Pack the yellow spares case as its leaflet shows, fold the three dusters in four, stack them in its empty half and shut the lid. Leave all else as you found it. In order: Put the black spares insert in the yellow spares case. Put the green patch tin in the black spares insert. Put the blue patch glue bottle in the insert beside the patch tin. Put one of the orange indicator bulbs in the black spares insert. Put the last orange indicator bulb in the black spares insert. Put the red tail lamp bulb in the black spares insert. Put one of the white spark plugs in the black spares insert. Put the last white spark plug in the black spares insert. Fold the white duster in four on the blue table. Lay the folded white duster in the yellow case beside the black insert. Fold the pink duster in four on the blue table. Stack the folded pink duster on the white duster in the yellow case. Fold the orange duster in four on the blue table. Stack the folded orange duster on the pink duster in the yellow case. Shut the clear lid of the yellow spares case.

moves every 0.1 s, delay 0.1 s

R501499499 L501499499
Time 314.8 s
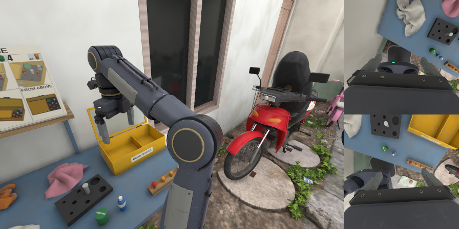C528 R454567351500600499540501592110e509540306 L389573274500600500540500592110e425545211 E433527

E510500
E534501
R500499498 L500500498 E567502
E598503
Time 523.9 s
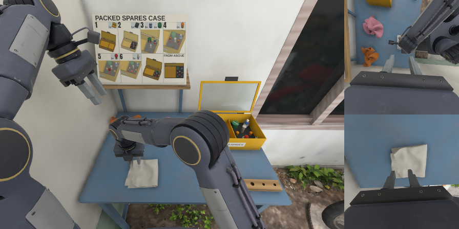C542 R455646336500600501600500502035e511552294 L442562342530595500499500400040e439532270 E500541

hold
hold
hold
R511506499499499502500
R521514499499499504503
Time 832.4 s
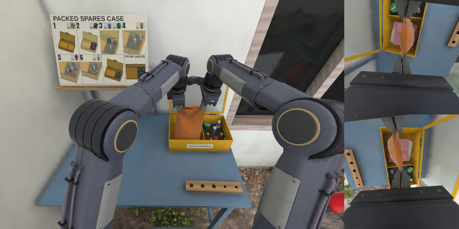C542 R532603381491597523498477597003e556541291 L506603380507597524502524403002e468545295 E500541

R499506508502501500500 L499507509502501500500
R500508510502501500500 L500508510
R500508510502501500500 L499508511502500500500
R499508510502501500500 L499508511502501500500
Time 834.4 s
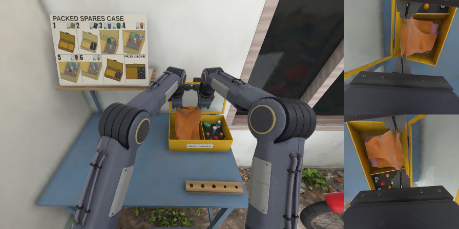C542 R532618398492594532501468595003e553549303 L506617398509594532499532405002e471556307 E500541

hold
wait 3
R500499501 L499499501
R500499503 L499499503501500500500
R500499505501500500500 L499500504
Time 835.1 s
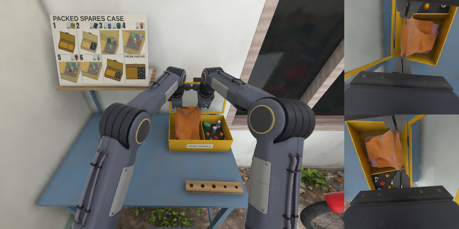C542 R532618399492594532501468595003e553549304 L506617399509594533499533406002e471557307 E500541

R500499506 L500499505501500500500
R500499506502500499500 L500499506
R499499507 L500499507501500500500
R499499507501500500500 L499499507502500500500
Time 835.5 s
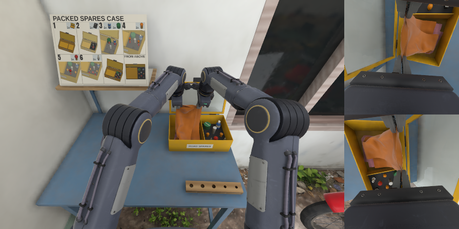C542 R532617402493594534501466594003e552551306 L506617402508594533499534406002e471559309 E500541

R500499507501500500500 L499499507
R500498507 L499499507
R499499507501500500500 L499499507501500500500
R499499507502500500500 L499499507
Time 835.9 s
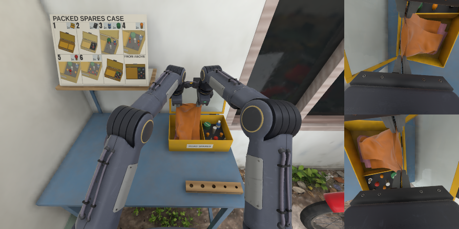C542 R533618406492593535501465594003e551553308 L506617406508593535499535406002e472562312 E500541

R500498506 L500499506501500500500
R500499506 L500499506501500500500
R499500506501500500500 L499499506502500500500
R499499505 L499500505
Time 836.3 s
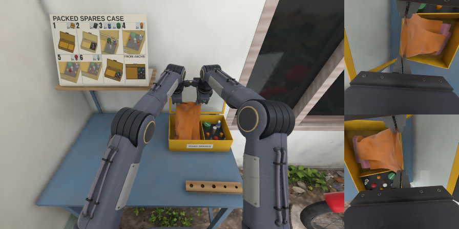C542 R532618409492593536501464593003e551555310 L506617409508593537499537407002e472565314 E500541

R500498503 L499499503
hold
L500499499
hold
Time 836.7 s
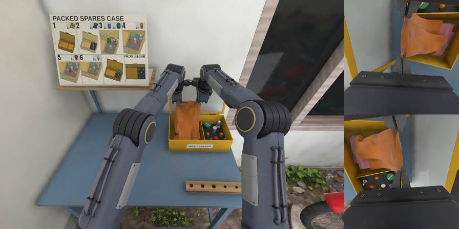C542 R533617410492593537501463593003e551556311 L506617410508593537499537407002e473567315 E500541

hold
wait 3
R499497497 L499497496
R499495494 L499494494
R500492491500500500500 L499491491499500500500
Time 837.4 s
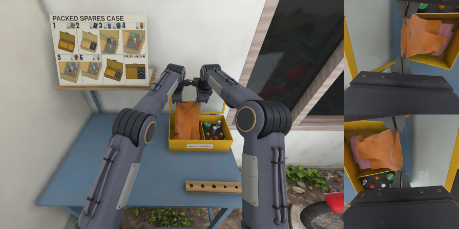C542 R532617409492593537501463593003e551555310 L506616409508593537499537407002e472565314 E500541

R500490490499500500500 L499490490
R500489489 L500490489499500500500
R499489489498500500500 L499490488499500500500
R499489489 L499490488499500500500
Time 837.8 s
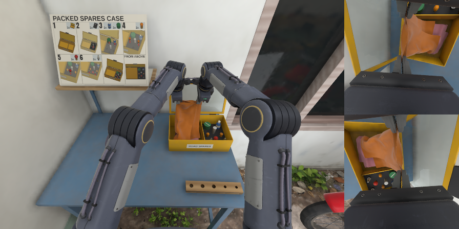C542 R533612405492593535501465594003e552552307 L506612405508593535499536407002e472561311 E500541

R499489489499500500500 L499489489499500500500
R500489489499500500500 L499489489498500500500
R500489489499500500500 L499490489
R499490489499500500500 L500490489499500500500
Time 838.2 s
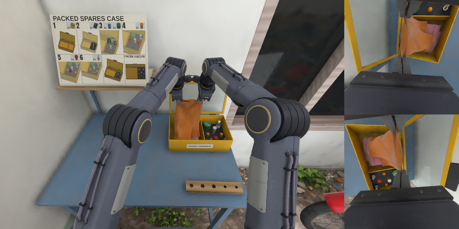C542 R533608401492594533501467594003e552549304 L506608401508594533499534406002e471558308 E500541

R499489489499500500500 L500489489499500500500
R500489488498500500500 L499488488499500500500
R500489487 L499489487498500500500
R499489487499500500500 L499489487
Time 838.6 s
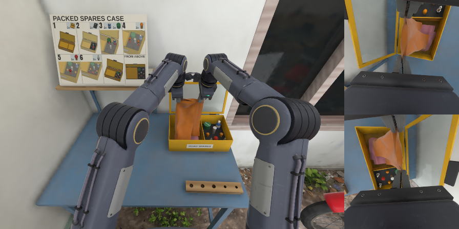C542 R532603396492595531501469595003e553546300 L506603396508595531499531405002e470554305 E500541

R500488487498500500500 L500488487499500500500
R500488487 L499489487498500500500
R499489487499500500500 L499489487
R499489487498500500500 L499488487499500500500e502494493
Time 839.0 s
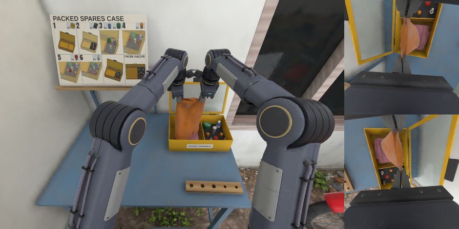C542 R532599391492595529501471596003e554544296 L506598391508595529499529404002e469551302 E500541

R500488487 L499489486498500500500
R500488488498500500500 L500489486
R499488487 L499488487499500500500
R497486489 L498486489
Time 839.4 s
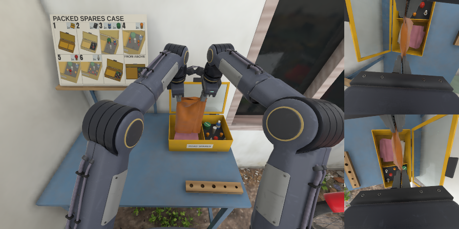C542 R532594386492596527501473596003e555542293 L506594385508596527499527404002e469548298 E500541

R497484490 L497483491
R497483491 L497483491
R497483492 L497484491
R496483492 L496483492
